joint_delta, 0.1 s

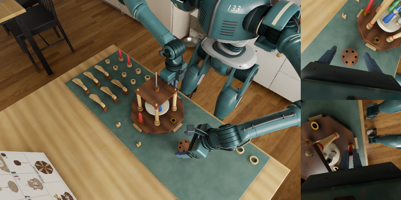R joints 107 12 -111 104 -77 70 -4, 382 5 96, 0 -1 -100, -100 -1 0, 12. L joints 87 55 -102 87 120 -47 -53, 541 211 69, 21 -59 -78, -94 -35 1, 85. Torso joints 399. Base. Camera 864 421 833, -39 -46 -79, -72 69 -5

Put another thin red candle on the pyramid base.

R496499497499495496502488
